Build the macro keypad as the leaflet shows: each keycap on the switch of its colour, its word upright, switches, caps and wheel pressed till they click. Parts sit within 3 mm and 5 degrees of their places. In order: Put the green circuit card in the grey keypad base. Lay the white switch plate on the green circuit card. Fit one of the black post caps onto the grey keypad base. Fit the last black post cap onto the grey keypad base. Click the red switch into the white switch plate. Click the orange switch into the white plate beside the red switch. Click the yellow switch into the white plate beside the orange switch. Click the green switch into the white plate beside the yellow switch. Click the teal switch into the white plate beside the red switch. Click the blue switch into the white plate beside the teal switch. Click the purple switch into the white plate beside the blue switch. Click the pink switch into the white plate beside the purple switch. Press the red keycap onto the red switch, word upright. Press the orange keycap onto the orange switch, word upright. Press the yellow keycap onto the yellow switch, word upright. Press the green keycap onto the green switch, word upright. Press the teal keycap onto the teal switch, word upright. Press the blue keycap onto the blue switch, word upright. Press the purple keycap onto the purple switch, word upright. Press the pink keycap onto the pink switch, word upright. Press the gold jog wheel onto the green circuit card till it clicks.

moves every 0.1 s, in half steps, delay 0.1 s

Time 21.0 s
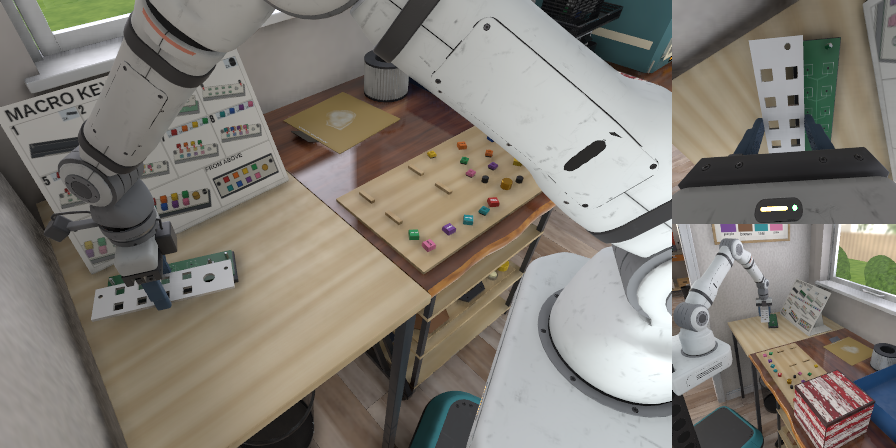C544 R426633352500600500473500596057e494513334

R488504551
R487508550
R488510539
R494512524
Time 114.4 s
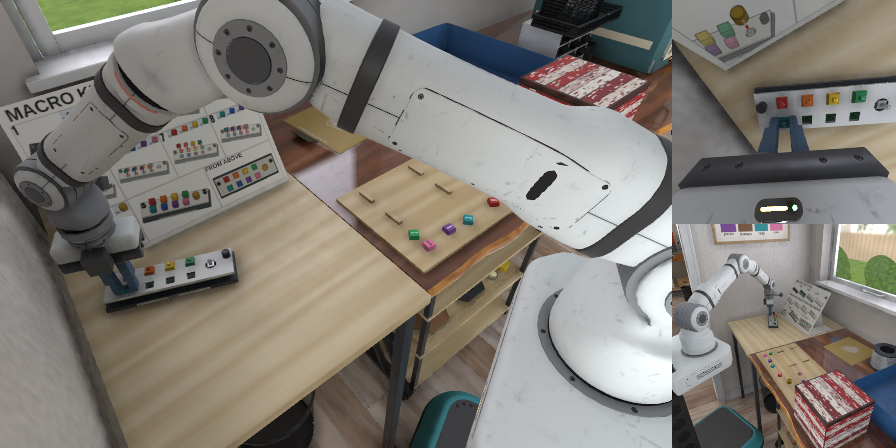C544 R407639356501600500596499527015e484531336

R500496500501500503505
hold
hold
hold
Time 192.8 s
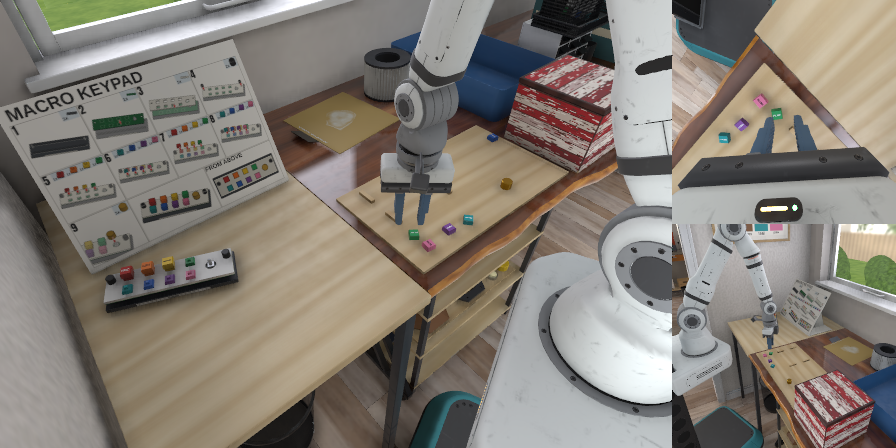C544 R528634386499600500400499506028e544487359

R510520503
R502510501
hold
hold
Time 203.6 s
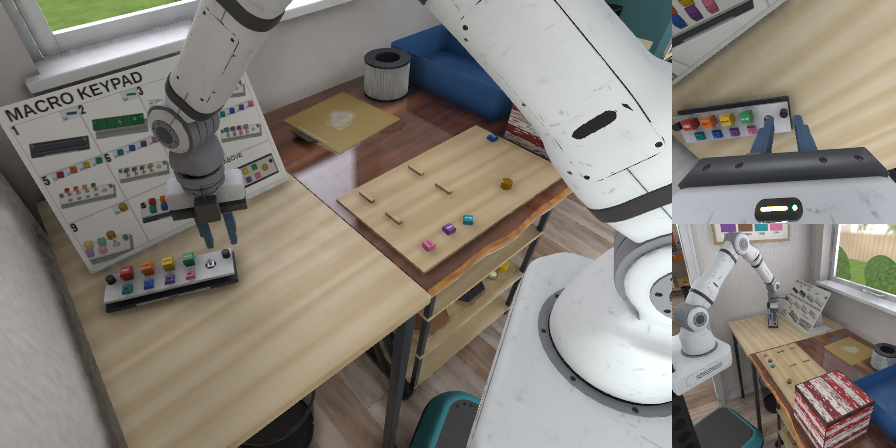C544 R451630374500600500598500519028e509501346

R611500522501512498500
R612500520499512497500
R612500520498514499500
R612500520500514500500
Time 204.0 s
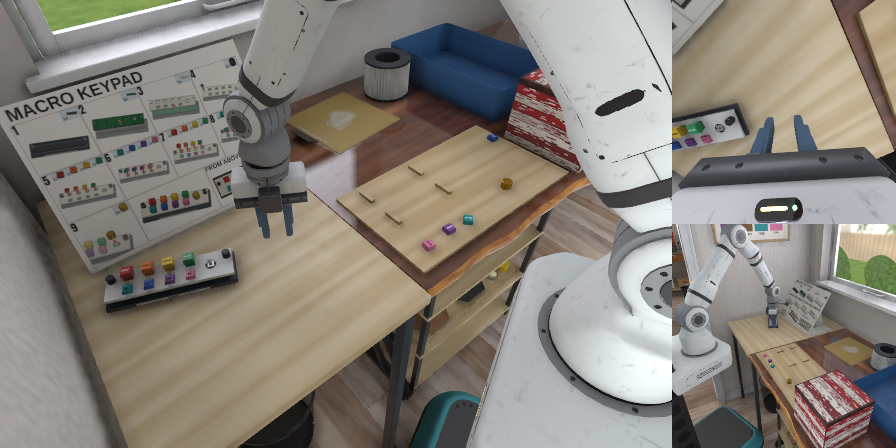C544 R475630379500600500600500510028e521493349

R612500520501512498500
R612500520501512498500
R611500522501514498500
R611500522501514498500
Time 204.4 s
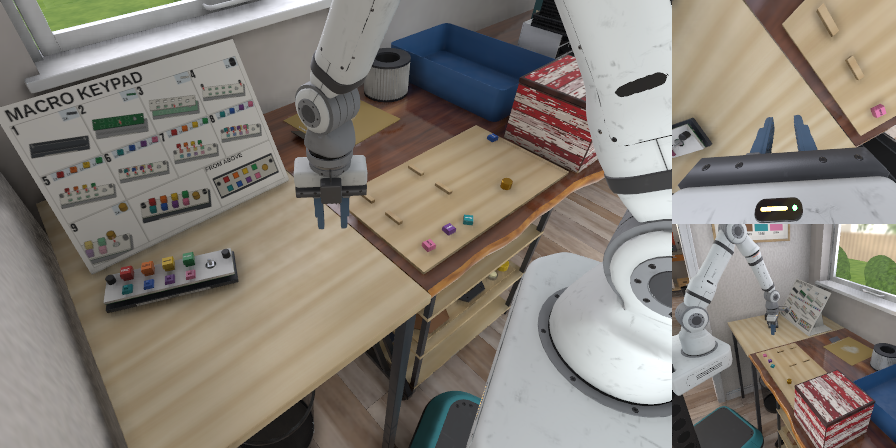C544 R498630383499600500600501500028e532488353

R611500522501512498500
R612500520500512500500
R612500520498514499500
R611500522501514498500
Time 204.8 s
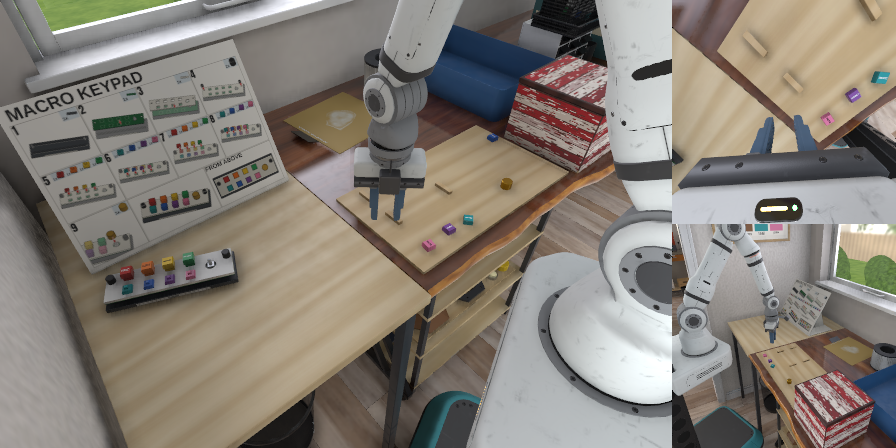C544 R521630387499600500600501490028e545485357

R611502522501512498500
R608502520501512498500
R597506518501512498500
R584512516501510498500
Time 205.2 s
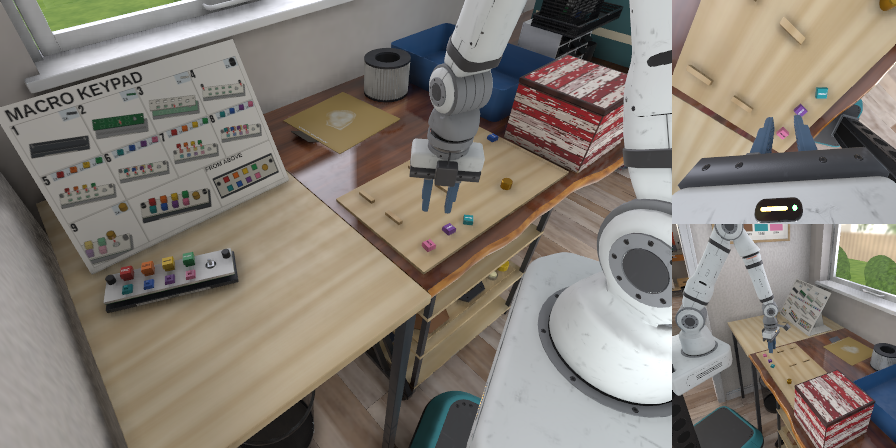C544 R544630391499600500598501481028e557484360

R563520514499508497500
R544526510
R521526507501502498500
R507520504
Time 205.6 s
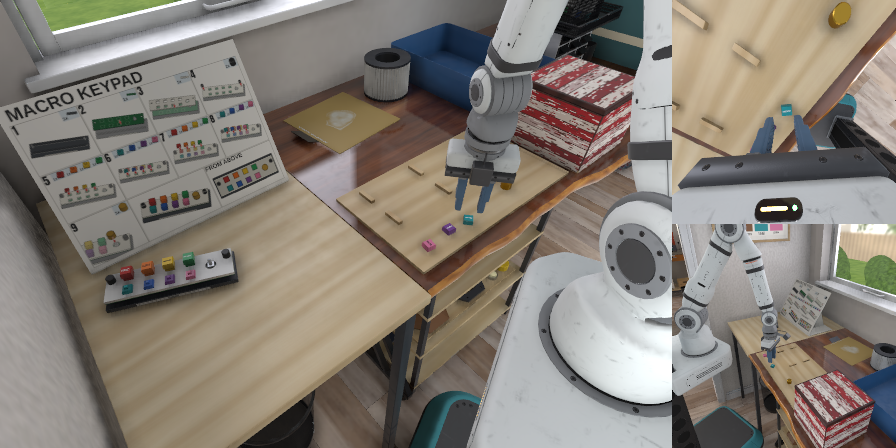C544 R556635394500600500597500477028e562487367

R502510501
hold
hold
hold
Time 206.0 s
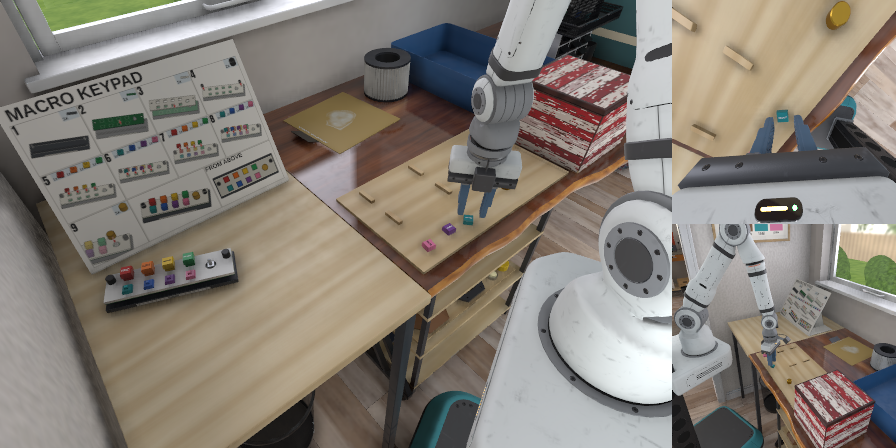C544 R556637394500600500597500476028e562488368

hold
R499508502
R500518504
R500522504
R499518502
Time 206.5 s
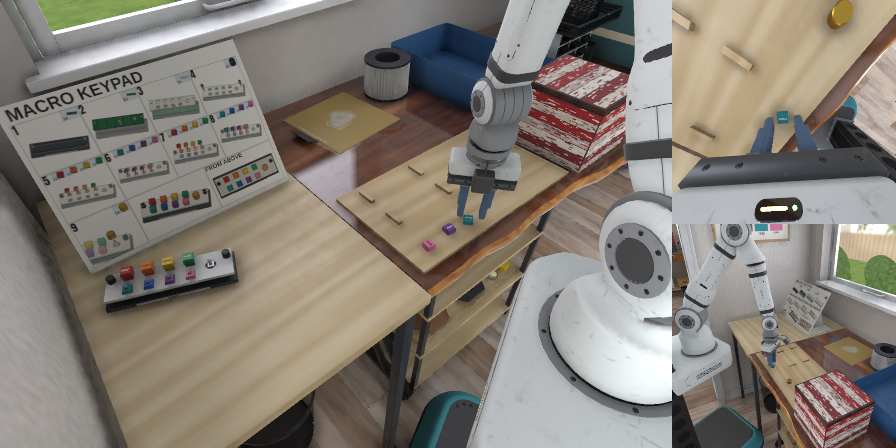C544 R556639394500600500597500476028e561490371

R500512500
R500508500
hold
R500502500
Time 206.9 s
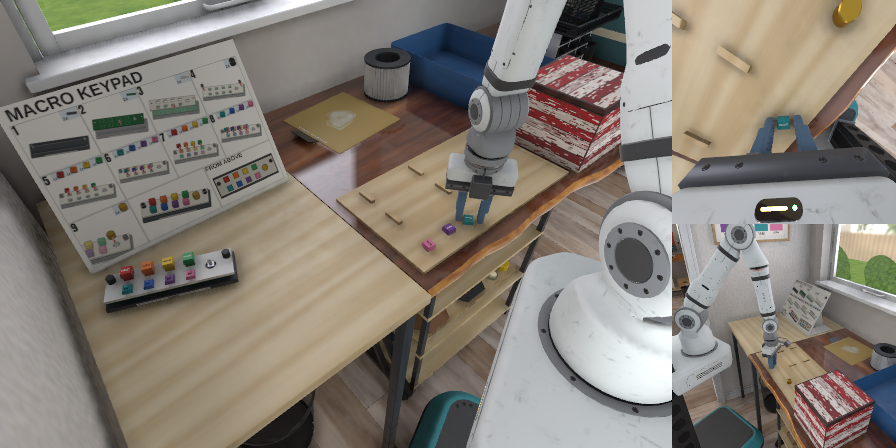C544 R556642394500600500597500476028e561492373

R500500500500500500472
hold
hold
hold
hold
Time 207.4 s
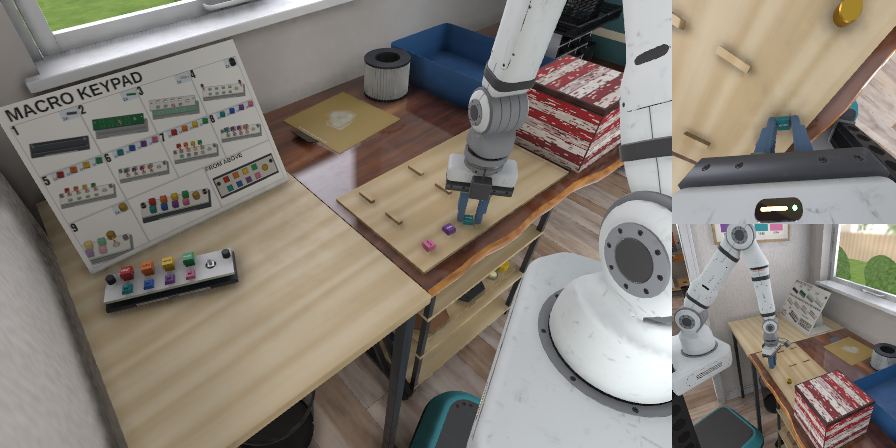C544 R556642394500600500597500476018e561492373

R500500500
hold
hold
R500484500
R498466499500498500500
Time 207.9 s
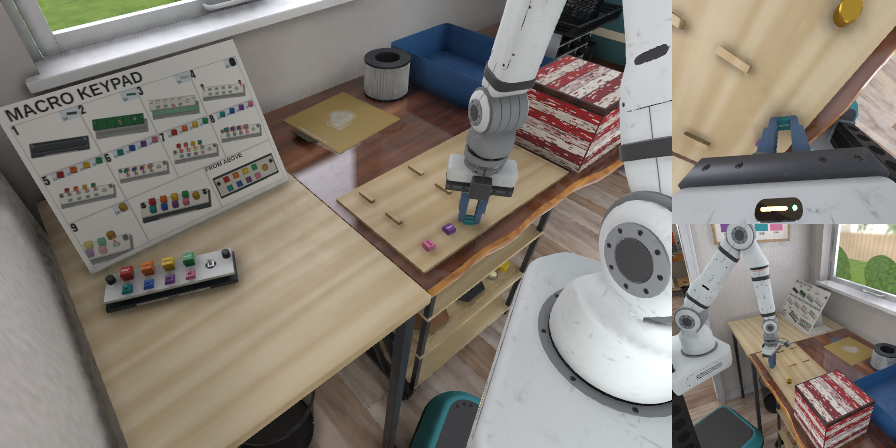C544 R556641395500600500597500476017e561491372

R488454496500486500500
R476454494500472500500
R462464491498464499500
R452476488498462499500
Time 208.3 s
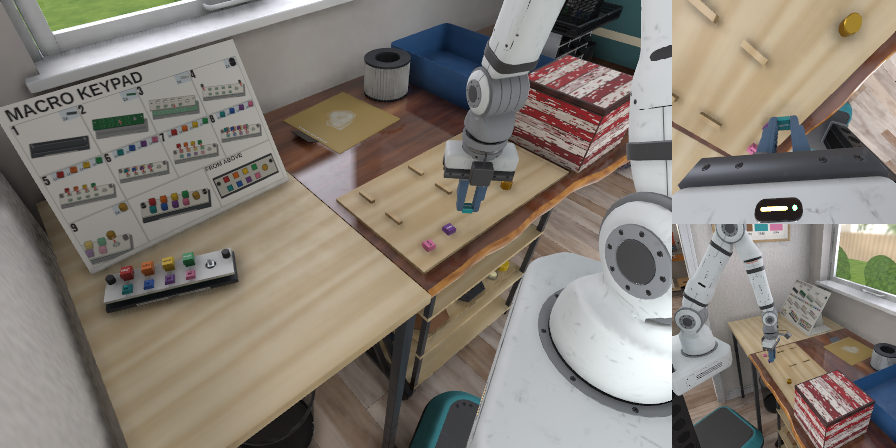C544 R552632393500600500600500493017e560485363

R446488487500462500500
R444494486499462502500
R444498486499460502500
R443500487500460500500
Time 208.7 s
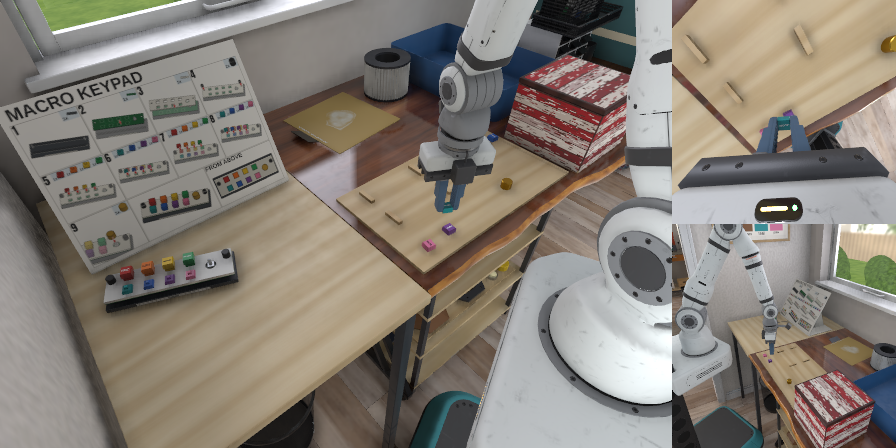C544 R540630390500600500598500521017e553484359

R444500486500462500500
R444498486500462500500
R444498486499462502500
R444500486499460502500
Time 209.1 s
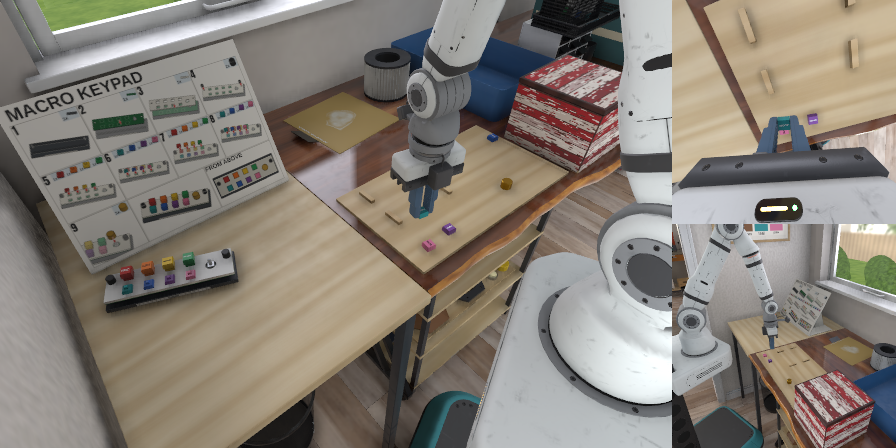C544 R529630387500600500588500548017e547485357

R444500486500460500500
R444500486500462500500
R444500486500462500500
R444500486500462500500
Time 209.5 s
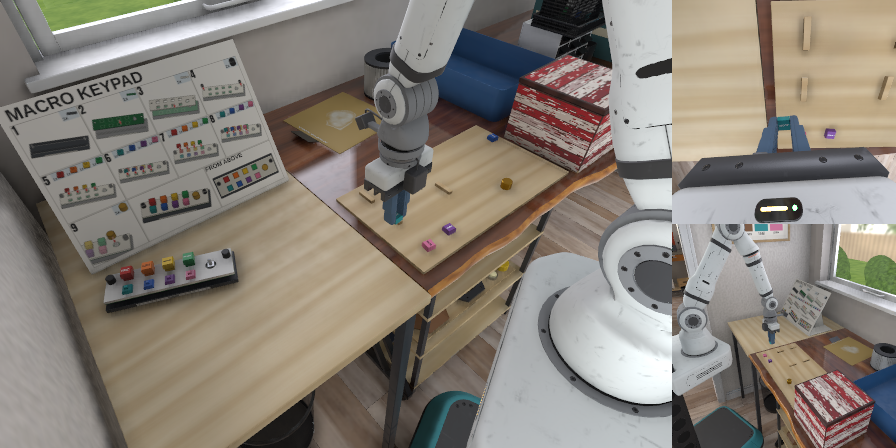C544 R517630384501600500571500571017e540486354

R444500486499460502500
R444500486499460502500
R446500487500462500500
R444498486500462500500
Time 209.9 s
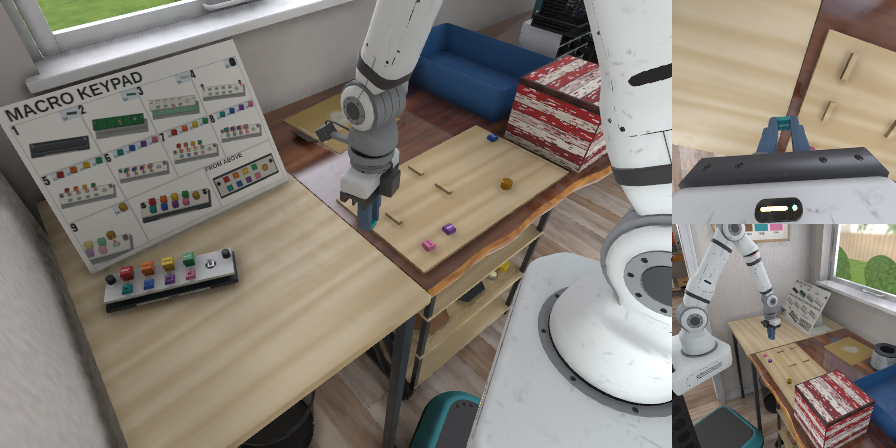C544 R505630381501600500548500588017e534487352

R444498486502462501500
R444498486500462500500
R444500486500460500500
R444500486499460502500
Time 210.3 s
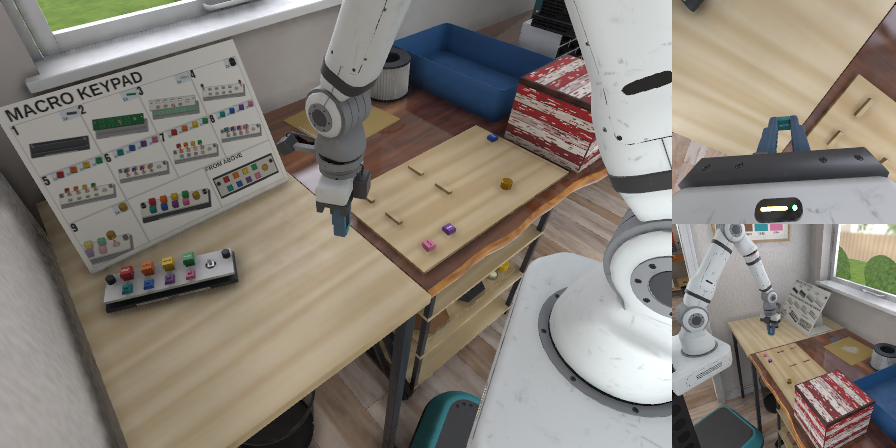C544 R493630378501600500521500598017e528489349

R446500487499462502500
R444498486500462500500
R444500486500462500500
R444500486500462500500
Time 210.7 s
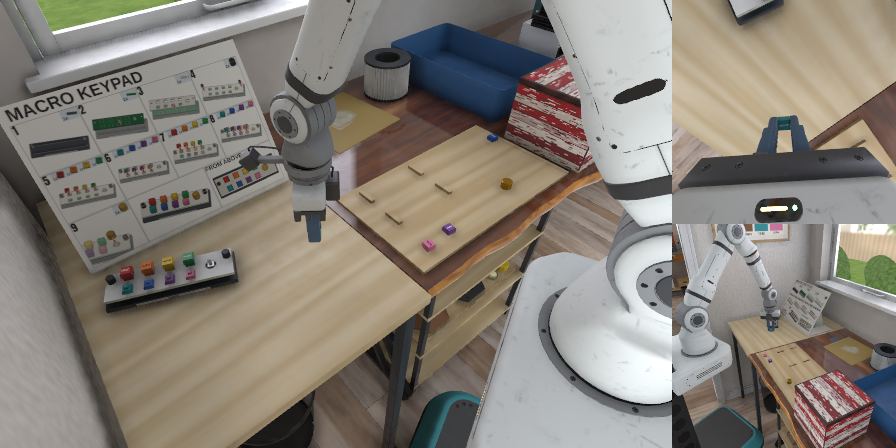C544 R482630375501600500493500600017e522492347

R446498487499460502500
R444500486500460500500
R444500486502462501500
R444500486500462500500
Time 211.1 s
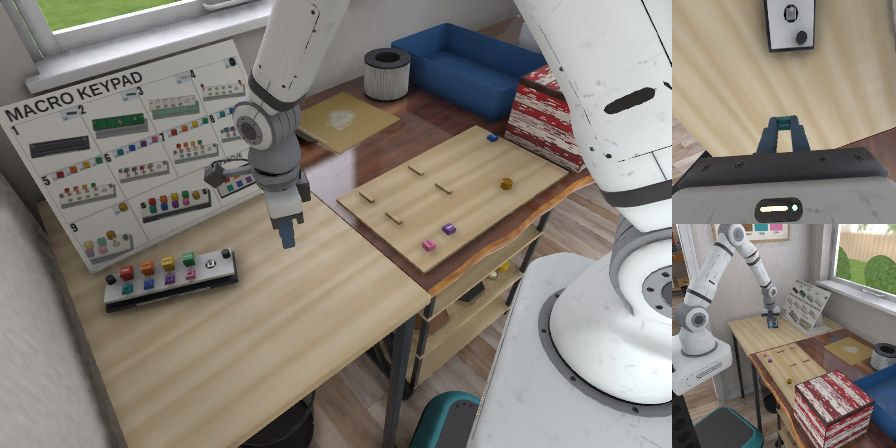C544 R470630372500600500465500594017e516495345

R446498487500462500500
R444498486500462500500
R445500484499460502500
R445500484499460502500
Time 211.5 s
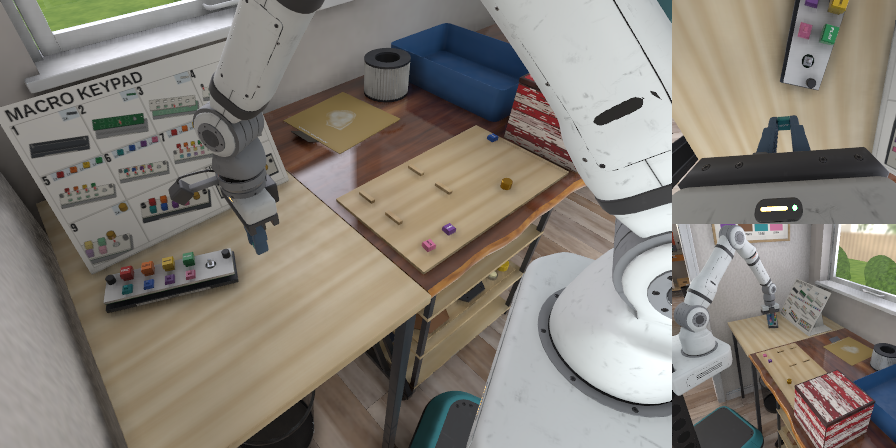C544 R458630369500600500440500580017e511498343

R446498487502462501500
R444498486502462501500
R444500486500462500500
R446500487500462500500
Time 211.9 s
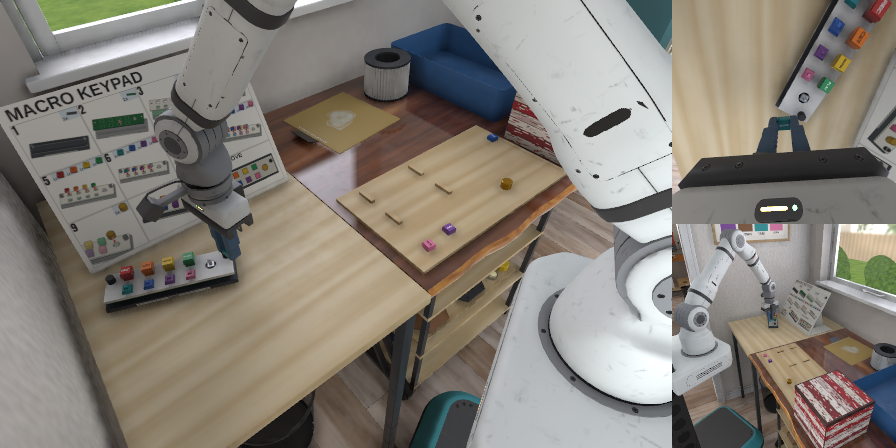C544 R447630366500600500420500560017e505502341

R446500487500462500500
R444498486500460500500
R444498486500460500500
R444500486499462502500
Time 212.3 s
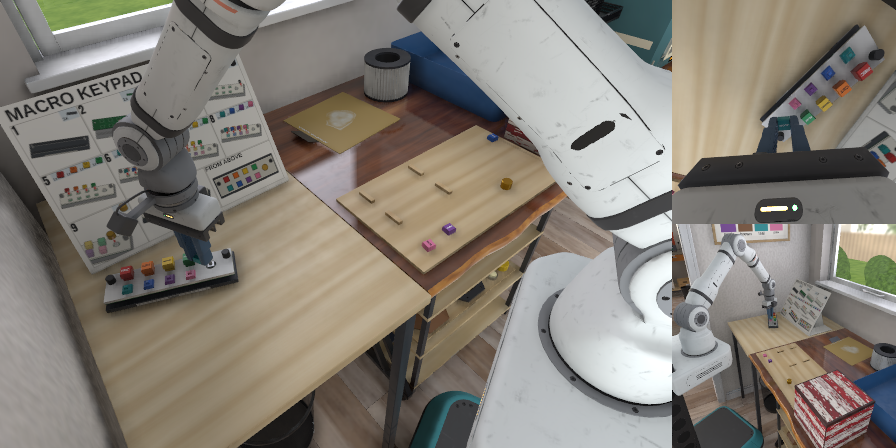C544 R435630363501600500406501535017e500508339

R444500486499462502500
R446500487502462501500
R444500486502460501500
R444498486500460500500
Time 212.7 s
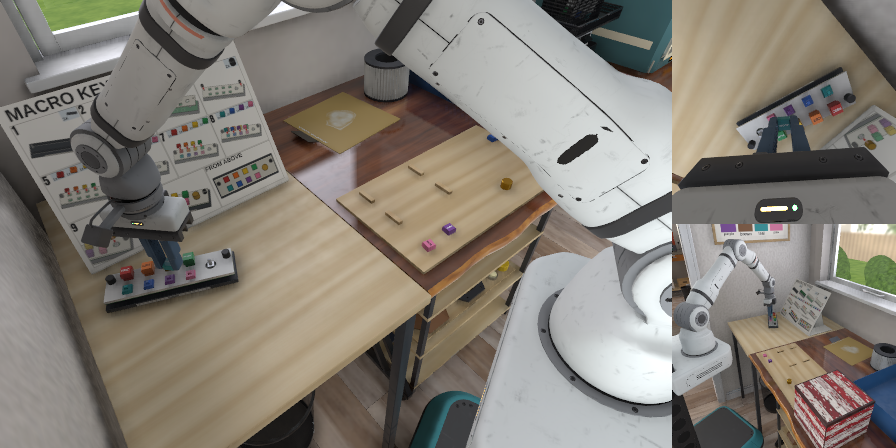C544 R423630360500600500400500507017e494514337

R446500487500462500500
R446502487500464500500
R449504486499466502500
R454508489499472502500
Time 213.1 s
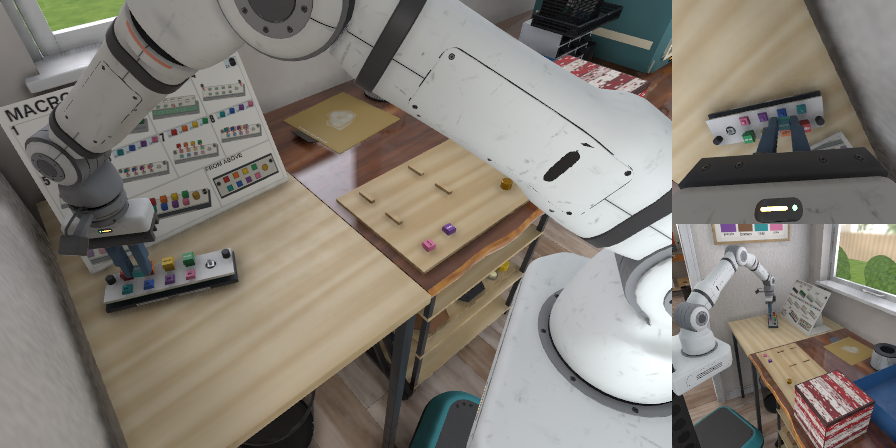C544 R412631358500600500402500480017e488522336

R468510492502484501500
R482512495
hold
hold
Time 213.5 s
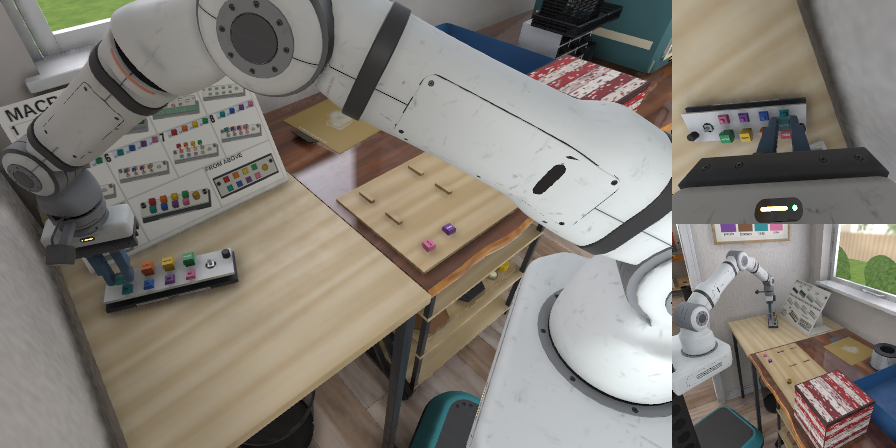C544 R407633356500600500404500473017e486527335

hold
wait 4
R501506498
R502512496
R502514496
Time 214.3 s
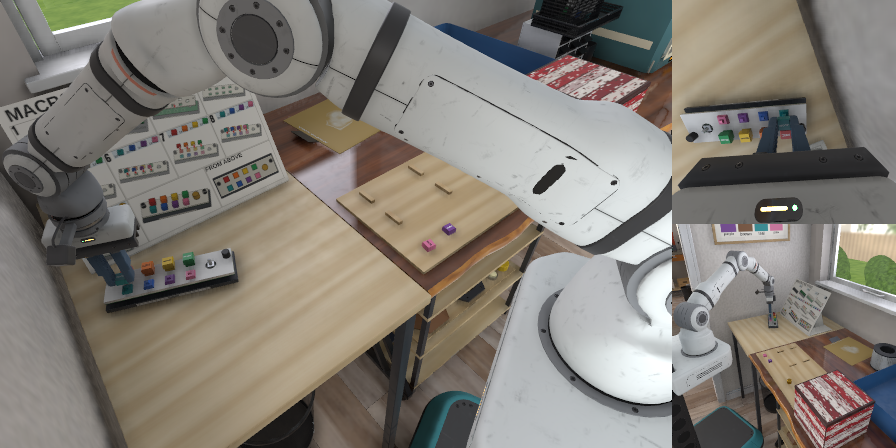C544 R408634356500600500404500473017e486527335

R501510498
R500508500
R500508500
R500510500
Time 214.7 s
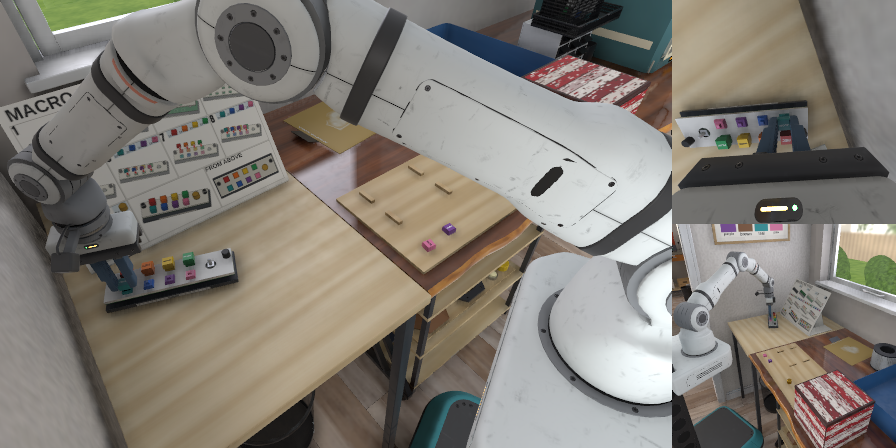C544 R408636356500600500404500473017e485528335

R500512500
R500516500
R500520500498500499500
hold
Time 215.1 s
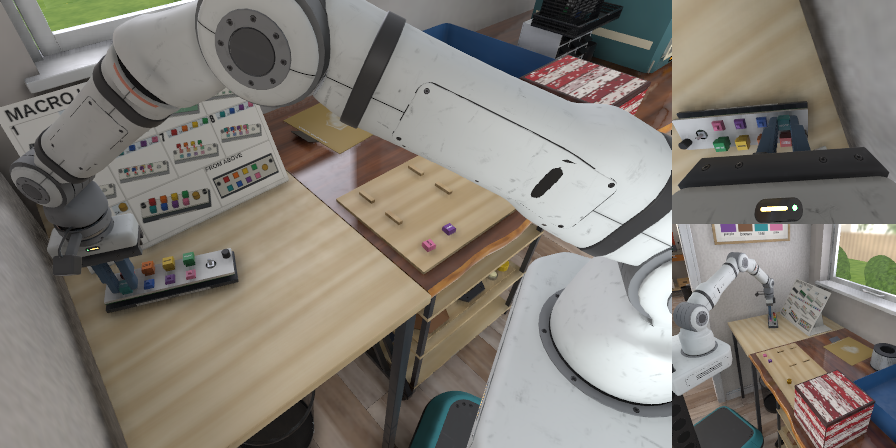C544 R408637356500600501404500473017e485529335

hold
R500506500
R500496500
R500494500
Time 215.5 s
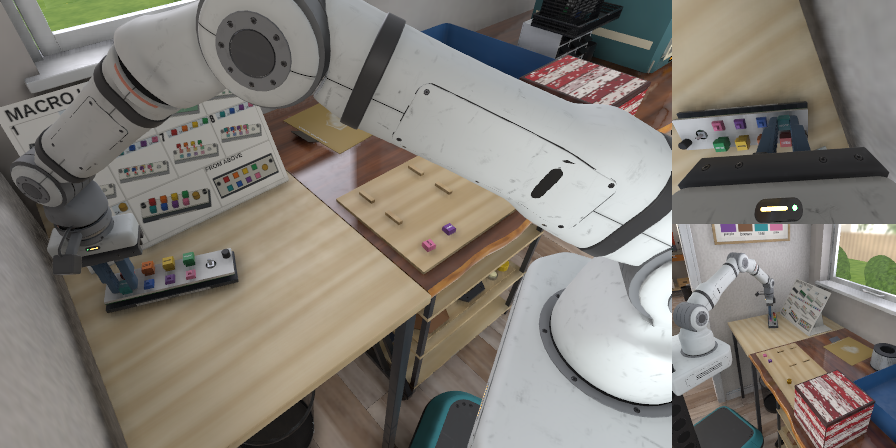C544 R408637356500600500404500473017e485529335

hold
hold
R500496500502500501510
R500496500502500501505
hold
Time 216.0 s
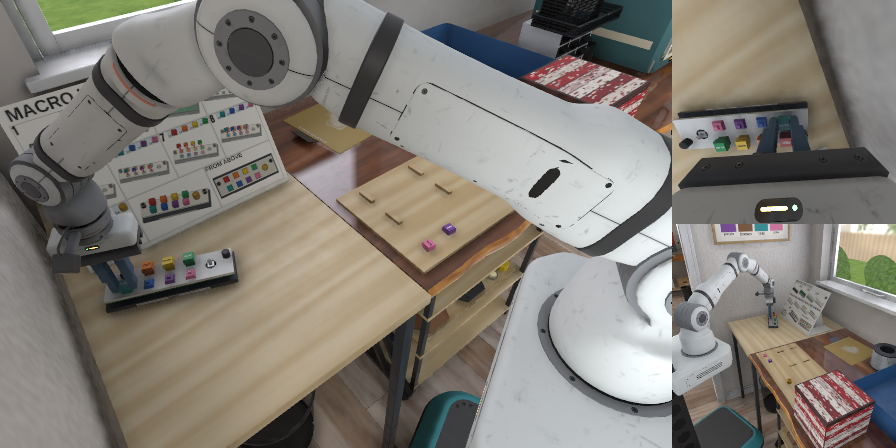C544 R408636356500600500404500473021e485529335

hold
hold
hold
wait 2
R504484502
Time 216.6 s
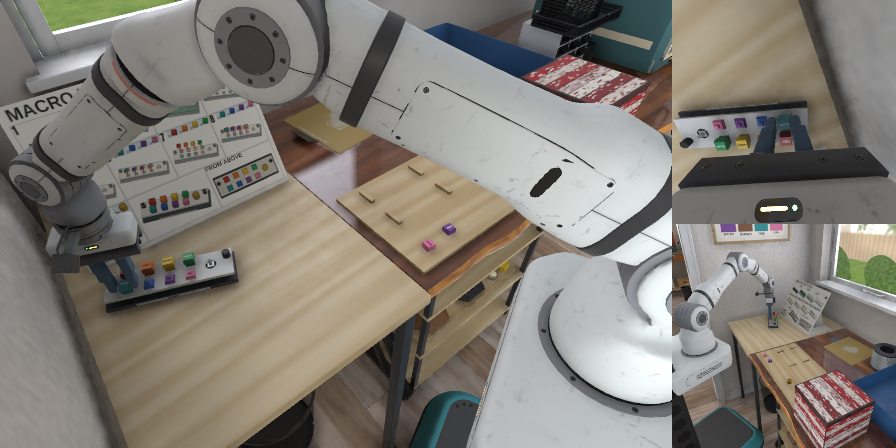C544 R408636356500600500404500473022e485529335

R511468506500502500506
R536466522502506501500
R563480539502512501500
R585490553504518500500
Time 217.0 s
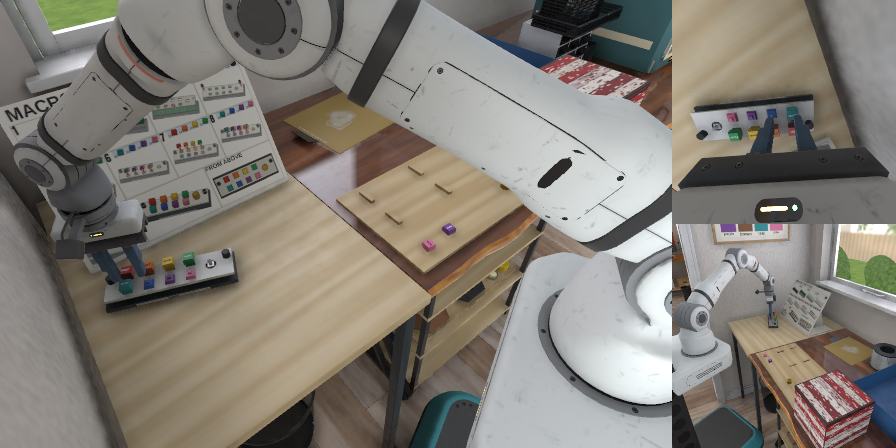C544 R414631360500600501403500478028e490520337

R596496559506522501500
R600498559506522501500
R599500561507520499500
R599500561507520499500
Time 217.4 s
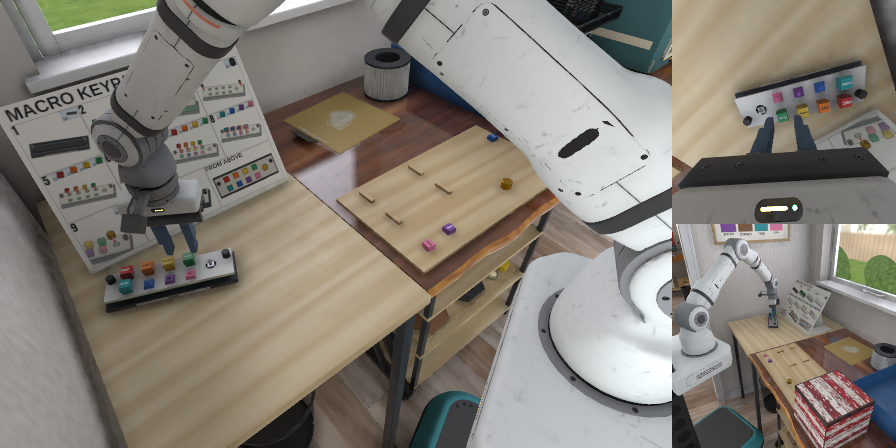C544 R435630373499600506400500493028e500509342

R599500561507522499500
R601498562507522499500
R601500562507522499500
R601500562505522498500
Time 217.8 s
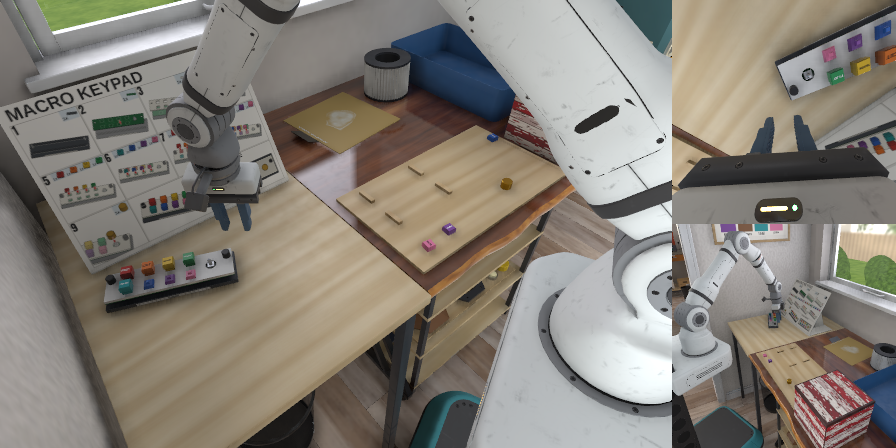C544 R455630386500599511400499509028e510502348

R601500562506522497500
R601500562506520497500
R600500559508520498500
R602500560508522498500
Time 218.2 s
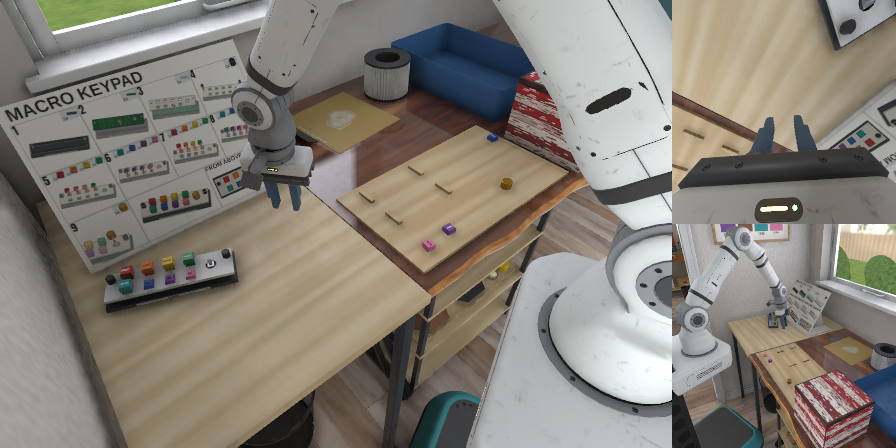C544 R477630398503599515403500524028e519497354

R601498562506522497500
R601498562506522497500
R599500561506520497500
R600500559506520497500
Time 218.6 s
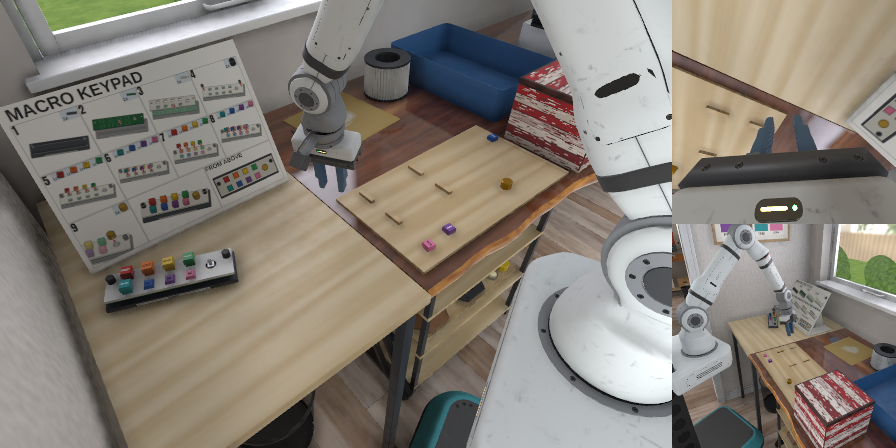C544 R498630411507598518408500539028e529495361

R602498560506522497500
R602498560507522495500
R601498562507522495500
R601500562506522497500
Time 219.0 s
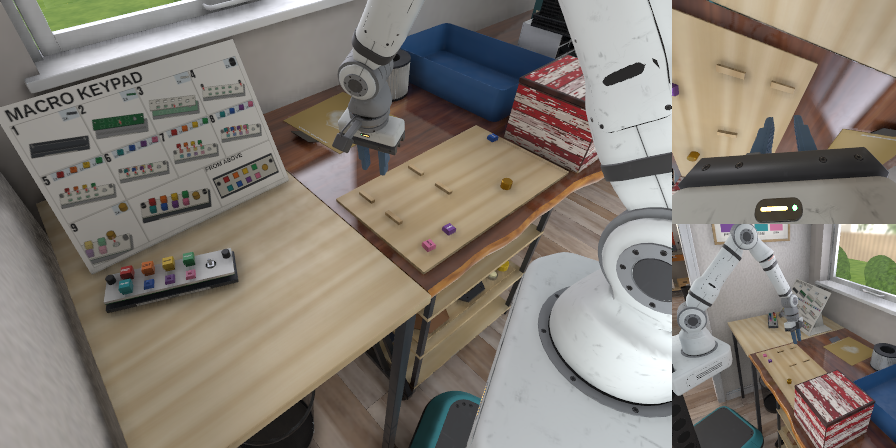C544 R519630424513597521415500552028e538494368

R602500560505522496500
R602498560506520494500
R601498562506520494500
R602498560506522494500
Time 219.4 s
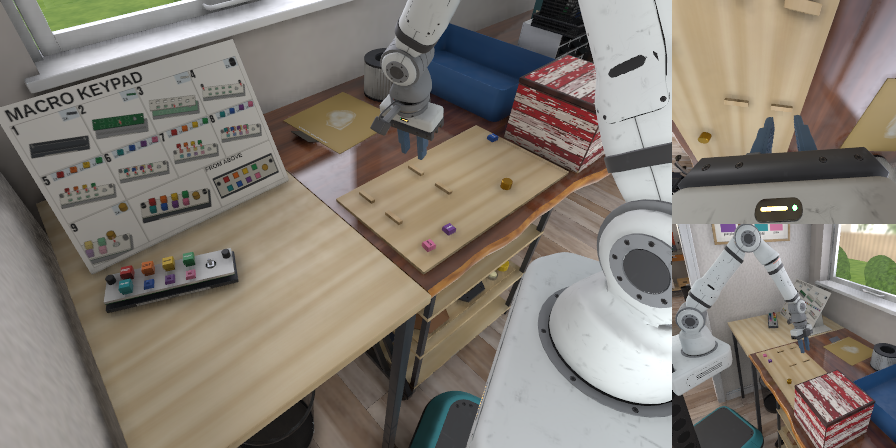C544 R540630436519596522424500565028e548496374

R602498560506522494500
R602498560506522494500
R602498560506522494500
R600498559506522494500
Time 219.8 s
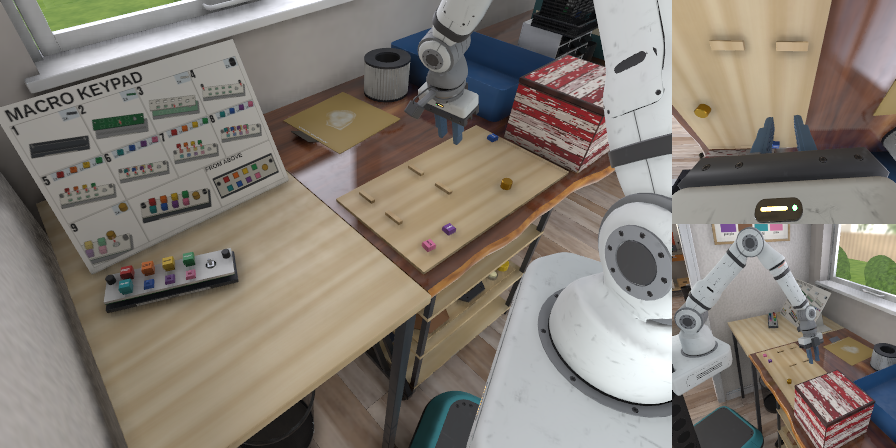C544 R561630449526594521435500576028e558499381

R597500557506520494500
R590504551505518496500
R578510545503516495500
R559518534503512495500
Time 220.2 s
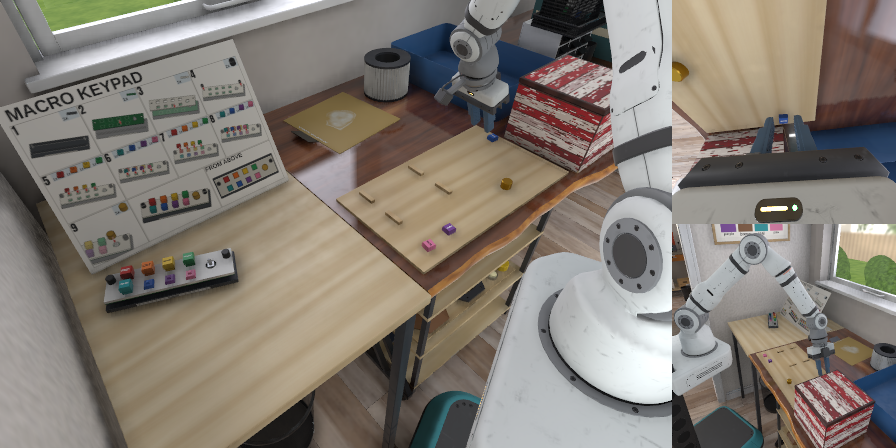C544 R580631460531593520446500584028e567505387

R539524524502508496500
R520524513
R508518507
R500510500
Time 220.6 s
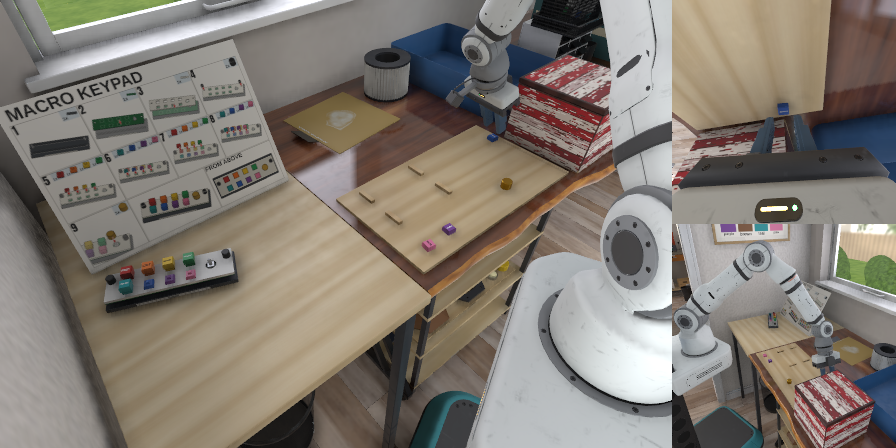C544 R586636463533592519449500586028e569509392

hold
hold
hold
R500500500500502500500
hold
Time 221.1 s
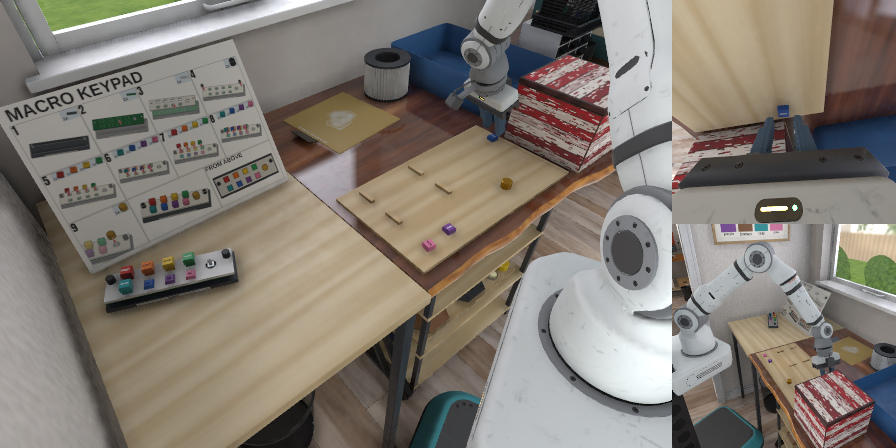C544 R586636463534592520450500586028e569509392

hold
R500508500
R502518501
R502524501
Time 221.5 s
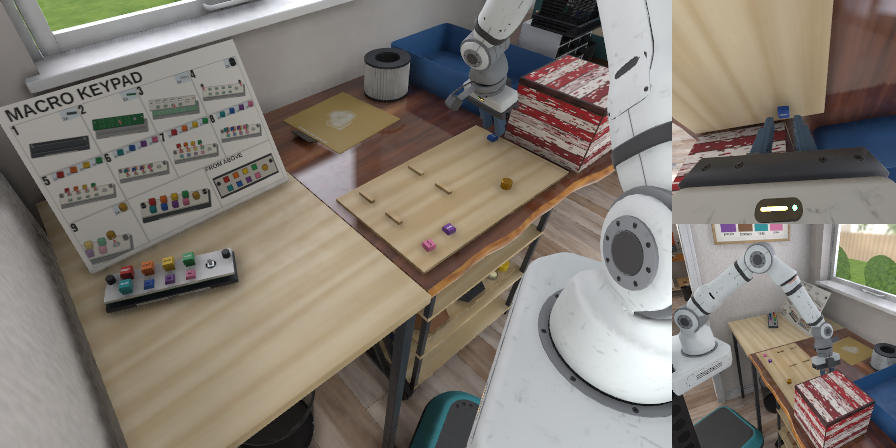C544 R586638463534592519450500587028e569511393

R500522500
R500514500
R500508500
R500504500
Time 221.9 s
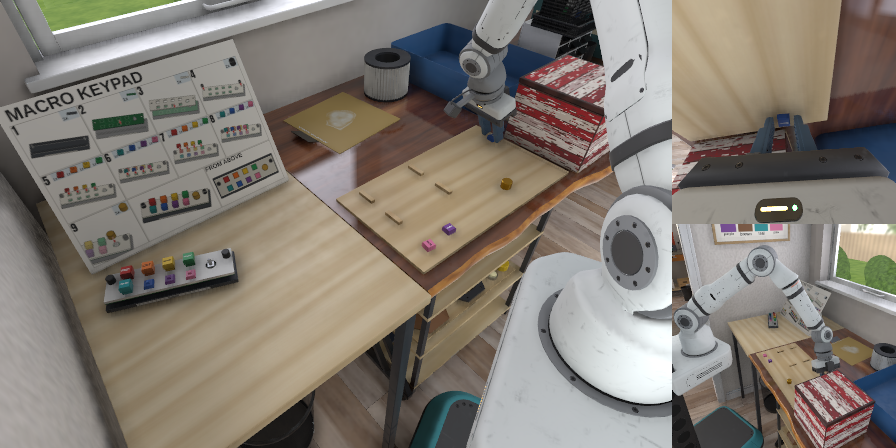C544 R586641463534592519450500587028e569513394

hold
hold
R500500500500500500472
hold
hold
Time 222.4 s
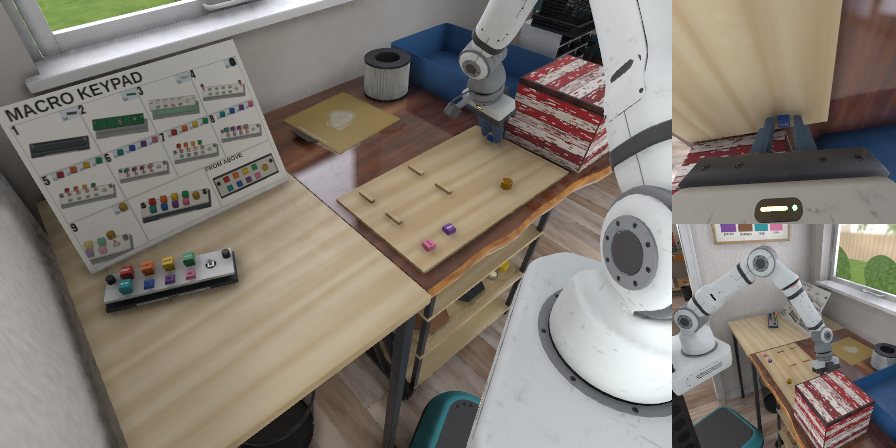C544 R586641463534592519450500587024e569513394

hold
hold
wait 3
R501484498
R497466496
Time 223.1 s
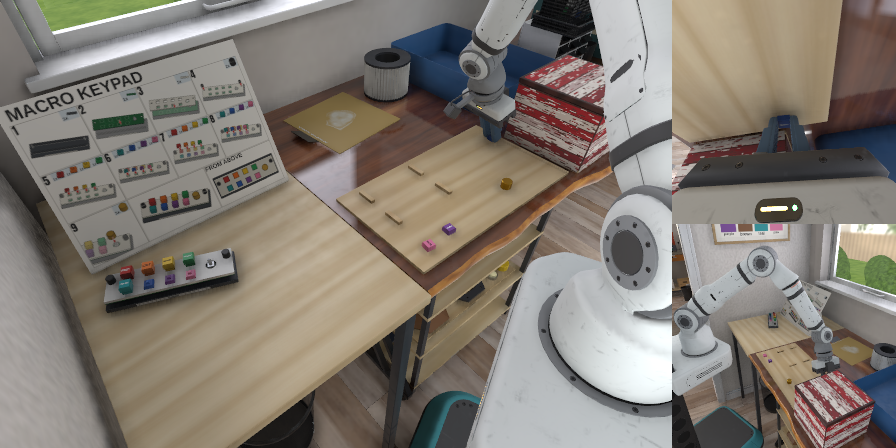C544 R586641463534592519450500587017e569512394

R482448488500494500500
R460442478500488500500
R433458459500482500500
R414480449500480500500
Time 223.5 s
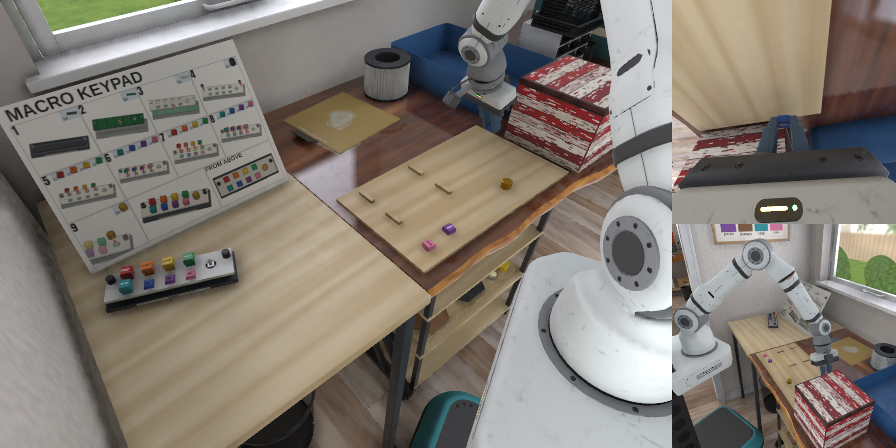C544 R580631460533592522445500584017e565503386

R404494441500478500500
R403498440500478500500
R403500440499478502500
R403502443497480501500
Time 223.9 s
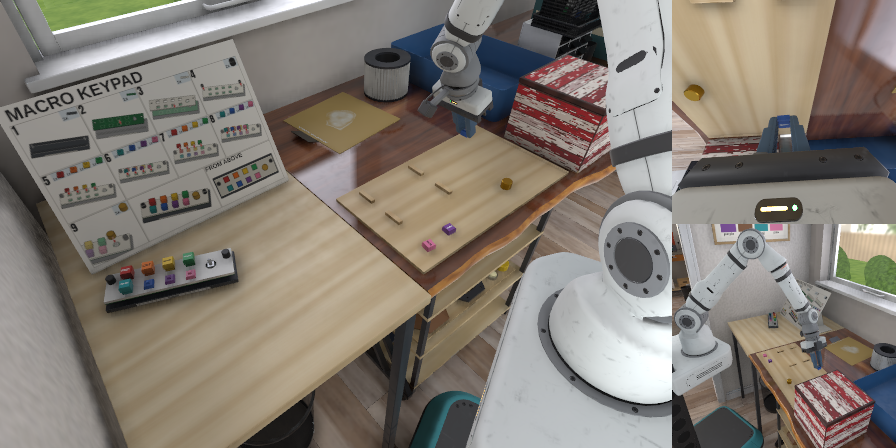C544 R560629447529592527432500574017e555498379

R403502440498480499500
R403500440500478500500
R403500440499478502500
R403502440499478502500
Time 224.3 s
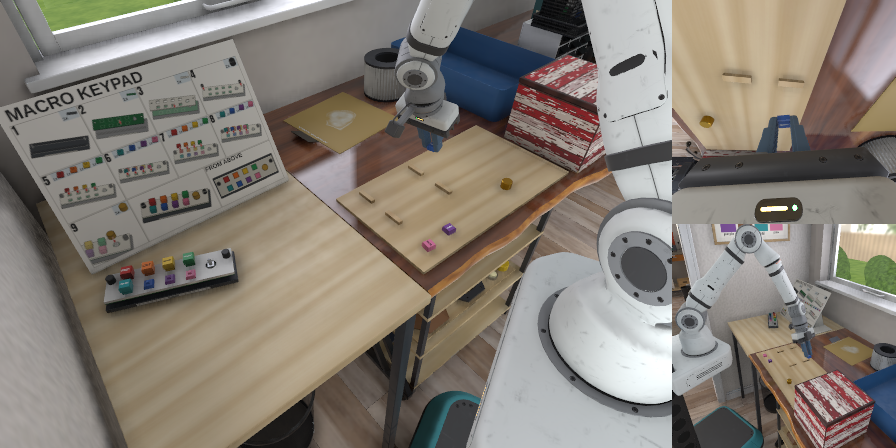C544 R540629435525592531422500562017e544495372

R403500440499478502500
R403500440500478500500
R404500441500480500500
R403502440499480502500
